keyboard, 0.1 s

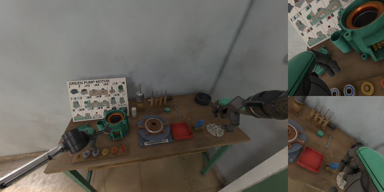R 277 316 260, 0 100 0, -4 0 100, 18, tips 17 24 107, 17 70 108, 6 44 74, -10 41 66, -22 39 59. L -253 511 289, 1 100 0, 42 0 -91, 49, tips 15 -15 125, 24 -79 125, 6 -79 125, -10 -40 66, -22 -39 59. Base. Camera 632, 0 59 80, 100 1 0

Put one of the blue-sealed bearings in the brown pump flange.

L> a19 f5 q1
